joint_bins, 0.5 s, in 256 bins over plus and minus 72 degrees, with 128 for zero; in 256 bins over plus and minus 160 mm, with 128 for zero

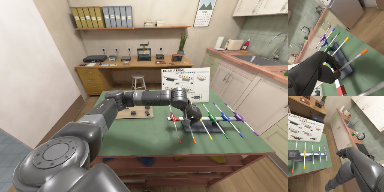R joints 130 28 -72 81 -92 109 -127, 445 -131 519, 0 0 -100, 100 0 0, 96, tips 15 -12 123, 21 106 124, 4 106 125, -13 107 122, -28 104 102. L joints 72 37 -71 106 57 -67 9, 509 76 99, 19 14 -97, -59 81 1, 6, tips 15 -35 124, 24 -55 125, 6 -57 126, -10 -43 56, -22 -42 51. Torso joints 311. Base. Head 38 36. Camera 75 54 556, 62 50 -61, 62 -79 -2

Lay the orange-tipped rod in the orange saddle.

128 128 128 128 128 128 128 255 128 128 128 128 128 128 128 128 128 128 128 128 128 128 128 127 128 129 124 134 130 125 0 128 128 128 128 128 128 128 128 128 128 128 128 128 128 128 128 128 128 128 128 128
